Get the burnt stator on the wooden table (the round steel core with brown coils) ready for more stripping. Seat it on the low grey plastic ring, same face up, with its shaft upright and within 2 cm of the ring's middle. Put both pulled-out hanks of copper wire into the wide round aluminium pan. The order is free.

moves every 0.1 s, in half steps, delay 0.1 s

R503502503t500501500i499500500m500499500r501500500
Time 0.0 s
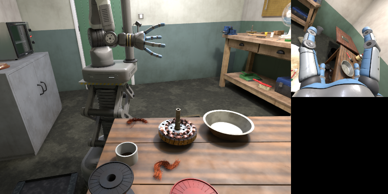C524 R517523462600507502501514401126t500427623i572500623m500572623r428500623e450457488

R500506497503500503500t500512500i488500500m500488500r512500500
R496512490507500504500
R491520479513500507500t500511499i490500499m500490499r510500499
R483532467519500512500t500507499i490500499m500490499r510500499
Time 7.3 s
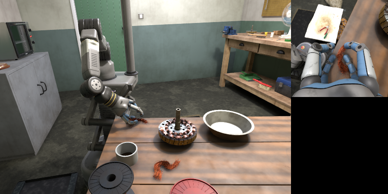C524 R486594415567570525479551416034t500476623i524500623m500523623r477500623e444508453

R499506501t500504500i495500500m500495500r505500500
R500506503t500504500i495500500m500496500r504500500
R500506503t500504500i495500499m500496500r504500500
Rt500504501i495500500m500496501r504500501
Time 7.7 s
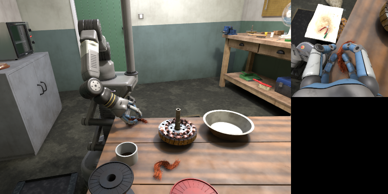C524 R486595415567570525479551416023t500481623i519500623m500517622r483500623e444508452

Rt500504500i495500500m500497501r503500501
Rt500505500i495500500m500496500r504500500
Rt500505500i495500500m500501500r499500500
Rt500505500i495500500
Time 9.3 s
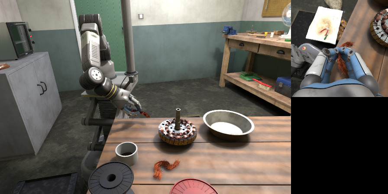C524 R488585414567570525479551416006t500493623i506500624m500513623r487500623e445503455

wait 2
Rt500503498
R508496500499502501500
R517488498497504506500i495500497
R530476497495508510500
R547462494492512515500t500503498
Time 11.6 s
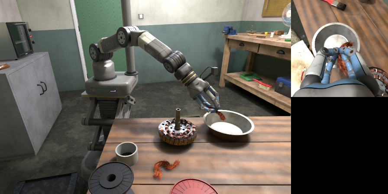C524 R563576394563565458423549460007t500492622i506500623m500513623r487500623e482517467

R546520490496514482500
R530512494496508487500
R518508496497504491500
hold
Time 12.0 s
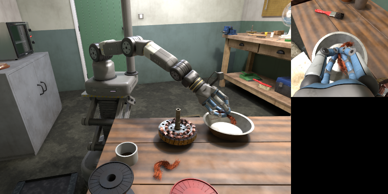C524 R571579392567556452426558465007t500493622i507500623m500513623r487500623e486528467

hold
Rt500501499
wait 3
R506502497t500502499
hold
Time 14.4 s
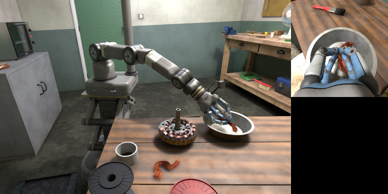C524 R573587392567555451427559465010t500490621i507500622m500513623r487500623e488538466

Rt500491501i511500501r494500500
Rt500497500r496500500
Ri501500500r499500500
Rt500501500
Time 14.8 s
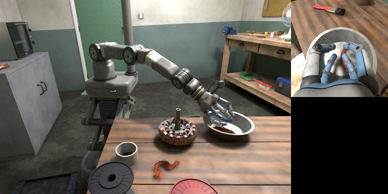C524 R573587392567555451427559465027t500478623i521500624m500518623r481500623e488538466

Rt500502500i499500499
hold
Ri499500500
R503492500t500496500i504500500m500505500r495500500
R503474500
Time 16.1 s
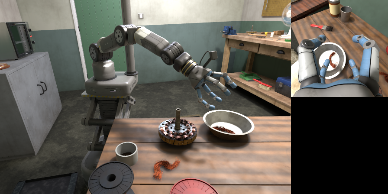C524 R558557381565552445426560470089t500448624i550500624m500550623r450500623e480516465

R420484438499514499500
R417498438500516500500
R418510440500516500500
R418518440499516501500
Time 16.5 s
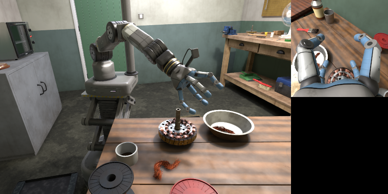C524 R539554367559551438424561478093t500447623i553500623m500553623r447500623e472511461

R418528440499516501500
R421538443500514500500
R427550446500512500500
R432562451500512500500
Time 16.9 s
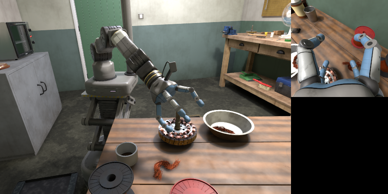C524 R521561353552551432422561486093t500447623i553500623m500553623r447500623e466516455

R446572463500510500500
R460580475501508501500
R474574487
R489556497
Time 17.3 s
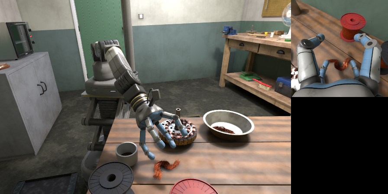C524 R510577344548552429421561492093t500447623i553500623m500553623r447500623e461529449

R494532503
R497512506
hold
hold
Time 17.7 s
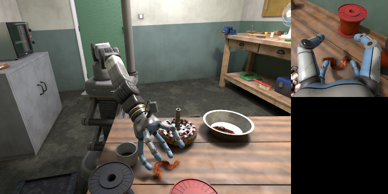C524 R508583343547552429421561492093t500447623i553500623m500553623r447500623e461537448

hold
R501502507t500502500m500499500r501500500
R501504510501504501500t500506500i493500500m500493500r508500500
R500506511t500503500i497500500m500497500r502500500
R500508511501504501500t500506500i492500500m500492500r508500500
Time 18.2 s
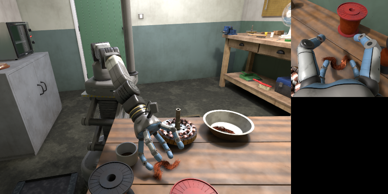C524 R508584344546552428421561493087t500450623i550500623m500550623r451500623e461537448

R500510511503506503500t500499500i501500500m500501500r498500500
R501510510
R500508508501504501500
R500510508
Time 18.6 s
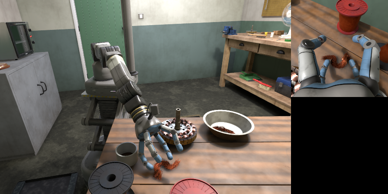C524 R508586345543554428420560497086t500450623i549500623m500549623r451500623e462536449

R501510507
R501512507
R500510506
R500510506
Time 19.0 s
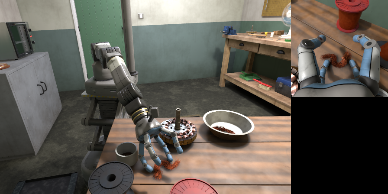C524 R508588345542554428420560498087t500450623i550500623m500550623r450500623e462537449

R500512506
R501510507
R501498507
hold
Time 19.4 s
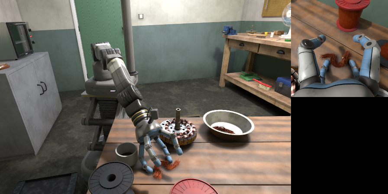C524 R508589345542554427420560498086t500450623i550500623m500549623r451500623e462538449

R501498504m500502500
Rm500501500
hold
hold
R501502504t500505500i495500500m500495500r505500500
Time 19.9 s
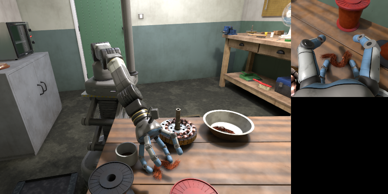C524 R508589345542554428420560498087t500450623i550500623m500550623r450500623e462538449

R501504504
R501506504m500495500r505500500
R501504504t500503500i495500500m500495500r505500500
R501504504t500504500i495500500m500495500r505500500
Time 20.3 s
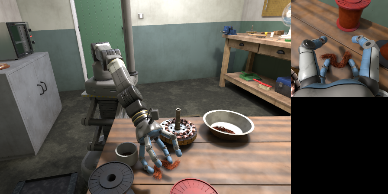C524 R508590345542554427420560498079t500454623i546500623m500546623r454500623e462539449

R501504504t500504500i495500500m500495500r505500500
R500504506t500505500i495500500m500495500r505500500
R501504507t500505500i495500500m500495500r505500500
Rt500505500i495500500m500501500r499500500
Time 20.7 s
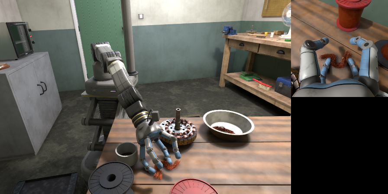C524 R508591344542554428420560498069t500458623i541500623m500541623r460500623e462542449

R501502507t500505500i495500500m500501500r499500500
Rt500506500i495500500
Rt500506500i495500500
Rt500506500i495500500
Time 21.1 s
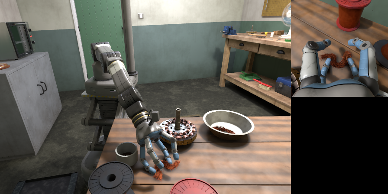C524 R508591344542554427420560497062t500465624i535500623m500540623r460500623e462542449

Rt500506500i495500500
Rt500506500i495500500
Rt500506500i495500500
Rt500506500i495500500
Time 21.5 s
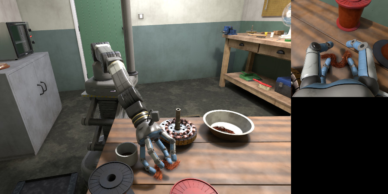C524 R508591344542554427420560497055t500472623i530500623m500540623r460500623e462542449

Rt500506500i495500500
Rt500506500i494500500
Rt500506500i494500500
Rt500506500i494500500
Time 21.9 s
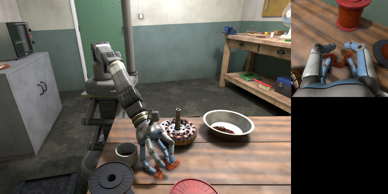C524 R508591344542554427420560497048t500479624i524500623m500540623r460500623e462542449

Rt500506500i494500500
Rt500506499i494500499
Rt500506499i494500499
Rt500505500i494500500
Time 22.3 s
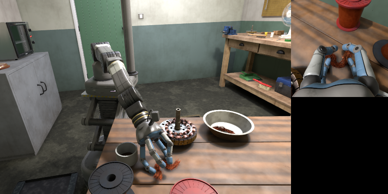C524 R508591344542554427420560497040t500487623i518500623m500540623r460500623e462542449

Rt500504500
Rt500504500i495500500
Rt500505500i494500500
Rt500505500i494500500
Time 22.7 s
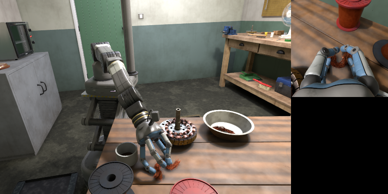C524 R508591344542554427420560497035t500492623i512500623m500540623r460500623e462542449

Ri494500500
Ri493500499
Rt500504497i493500496m500495499r505500499
Rm500494499
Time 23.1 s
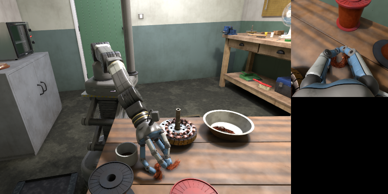C524 R508591344542554427420560498032t500495624i509500625m500540623r460500623e462542449

hold
Rr505500500
hold
hold
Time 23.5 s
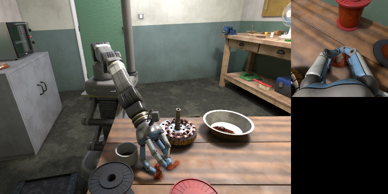C524 R508591344542554428420560498030t500496622i508500624m500539623r461500623e462542449

hold
Rt500502499i495500497
hold
hold
Rt500502498
Ri495500497
hold
hold
Ri496500498
Rt500502499
hold
hold
hold
hold
hold
hold
hold
Ri497500498
Rt500501499
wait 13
R500492506
R500482506
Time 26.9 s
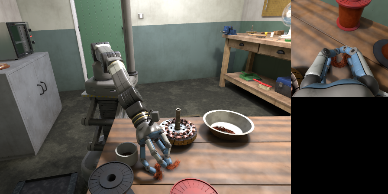C524 R508591344542554428420560498031t500495622i509500623m500539623r461500623e462542449

R500468506
R501458507t500501499
R501456507
R501458504
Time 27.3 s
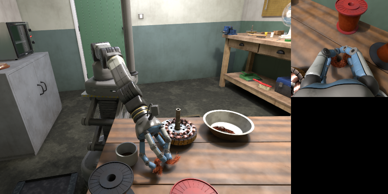C524 R508585344542554427420560498031t500495622i509500623m500539623r461500623e462535449

R501468504
R500480506
R500488506
R501496504
